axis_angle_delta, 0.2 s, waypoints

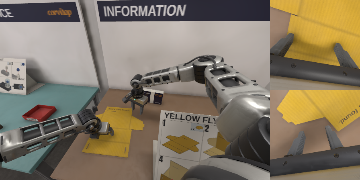R 473 -310 57, 2 -1 -100, 94 34 1, 50. L 473 -78 16, 26 -19 -95, -59 -81 0, 100. Base. Camera 111 -50 515, 69 -46 -56, -56 -83 0

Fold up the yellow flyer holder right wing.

right position: -0.3 -0.3 -1.0; rotation: 0.00 0.00 -1.00 1.0
left position: 0.1 0.6 -1.4; rotation: 0.41 0.63 0.67 1.7; gripper: 10.0
base: 0.0 0.0 0.0
